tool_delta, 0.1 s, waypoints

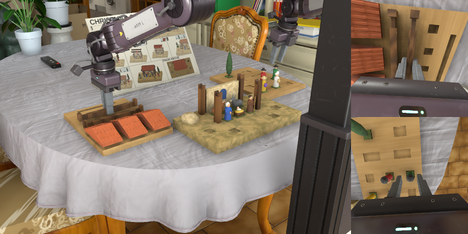R 380 389 1362, -15 97 21, 82 0 57, 35. L -219 440 1033, 0 100 0, -57 0 82, 13. Base. Camera 1252, -1 42 91, 100 2 0

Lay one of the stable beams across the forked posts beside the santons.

R500500500500500499500 L492494459500500500487 B500500500
